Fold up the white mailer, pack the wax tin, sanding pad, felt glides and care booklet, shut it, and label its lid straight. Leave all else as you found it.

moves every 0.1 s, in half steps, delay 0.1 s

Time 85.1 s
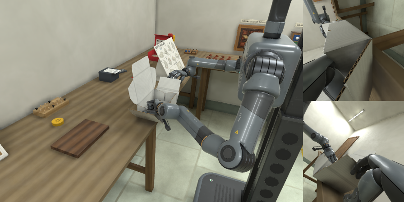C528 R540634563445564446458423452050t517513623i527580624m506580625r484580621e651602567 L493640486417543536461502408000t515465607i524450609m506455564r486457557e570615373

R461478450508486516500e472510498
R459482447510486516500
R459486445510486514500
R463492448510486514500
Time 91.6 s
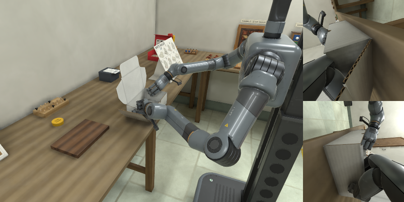C528 R503640539430570514471490405003t516538622i524557623m506557623r486558621e627596573 L479640486417542535462502408000t515465607i524450609m506455564r486457557e558610375

hold
hold
hold
R492516500506508498500t505529486i499488495m500489494
R492528500512516494500t504522491i500492497m500491496r500496498
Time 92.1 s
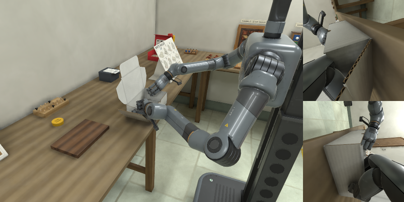C528 R503640539430570513471490405003t516538622i524557623m506557623r486558621e627596573 L479640486417542535462503408000t515465607i524450609m506455564r486457557e558610375

R494536500512516492500t503515495i500496499m500493497r500497499
R494546504510512492500t503511497i500499500m500494498r500498499 L492532500498500504500
R494552506504508494500t503510497i500498499m500498500r500499500
R494546506t504508498i500498499m500499500 L492534498
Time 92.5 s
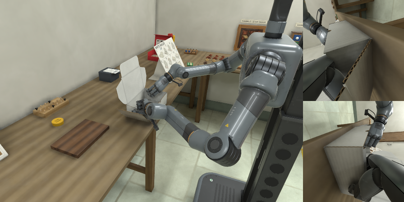C528 R502643538433569526463499407004t514537622i524558624m506557623r486558621e627602569 L479640486416542535462503407000t515465607i524450609m506455564r486457557e558610376

R496538506500502496500t504507498i500499499
R496544506t503506499
R496550506i500501500m500499500
R496554508t503506499
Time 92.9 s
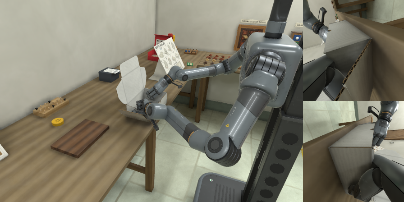C528 R502645538434570528461500408006t514535623i524557623m506558624r486558621e626603567 L479640486416542535463503407000t515465607i524450609m506455564r486457557e558610376

hold
R498550510t503507498 L492536500
hold
Rt503506498
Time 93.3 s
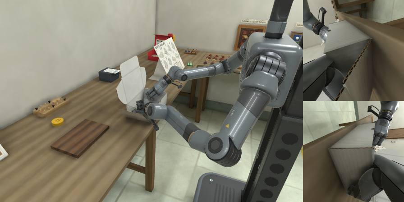C528 R502646538437572528460500408008t514534623i525558623m506557624r487557621e625603567 L479640486416542535463503407000t515465607i524450609m506455564r486457557e558610376

hold
R496552510
R496554510
R498558510
R498560512
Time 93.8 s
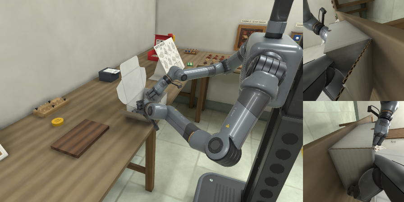C528 R502647538437573527460500408008t514533623i525558623m506557624r487557621e624603567 L479640486416542535463503407000t515465607i524450609m506455564r486457557e558610376

R498560512
hold
hold
R498554514t504512497i500498500m500499500r500499500
R498552514t504519494i500494498m500497498r500498499
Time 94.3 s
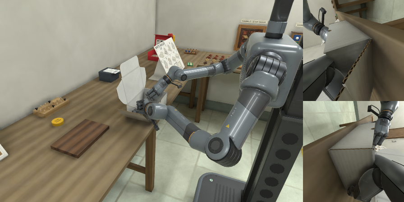C528 R502647537438574527460500408009t514532623i525558623m506557624r487557621e624603567 L479640486416542535463503407000t515465607i524450609m506455564r486457557e558611376

R498548514t505521493i499493498m500496498
R498544514t504521493
R498540514
R498538514
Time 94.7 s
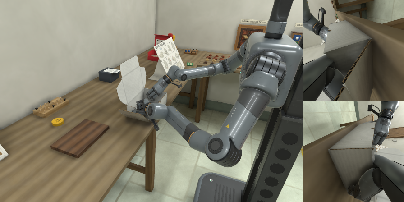C528 R502647538438574528460501409005t515535623i524556623m506556623r487557620e624603567 L479640486416542535463503407000t515465607i524450609m506455564r486457557e558611376

hold
R498538512
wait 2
R498544512
R498548512
R498554514
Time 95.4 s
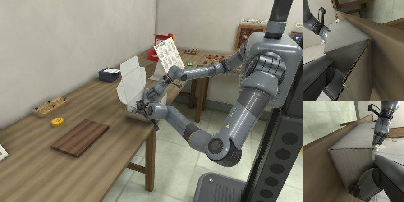C528 R502647538438573528459501409005t515535623i524556623m506557624r487557620e625603567 L479640486416542535463503407000t515465607i524450609m506455564r486457557e558611376

R498558514
hold
hold
R498548512
R496538512
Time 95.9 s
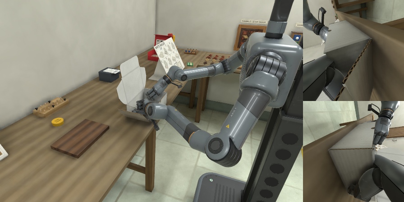C528 R502647538439574528459501409005t514535623i524556623m506557624r487557620e624603567 L479640486416542535463503407000t515465607i524450609m506455564r486457557e558611376

R494528510502494510500
R492518508
R490508506502494510500
R488500506
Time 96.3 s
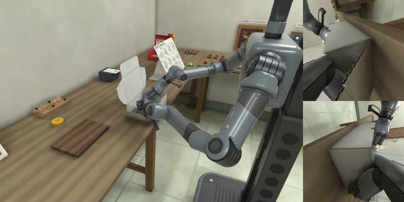C528 R502647538438574528460501408005t515535623i524556623m506557624r487557620e624603567 L479640486416542535463503407000t515465607i524450609m506455564r486457557e558611376

R488498506498494510500 L490536500496502506500
R490498506496492510500i500494498r500499500 L488534500498502508500
R492498504496492508500 L488532500
R494500504496492508500 L486532498498500508500
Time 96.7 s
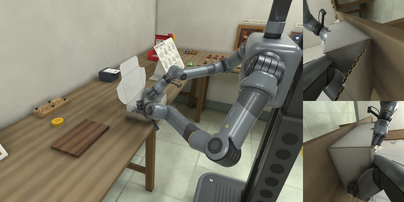C528 R501646538436572526462500407005t517535623i524556623m506556623r487557620e625601569 L479640486416542535462503407000t515465607i524450609m506455564r486457557e559611376

R494500504t500520492i500495498r500498499
Rt499520492 L488532498
hold
Rt498520492
Rt499524490i499493497m500495498
R496500502496494506500t502536481i499485493m500491496r500496499
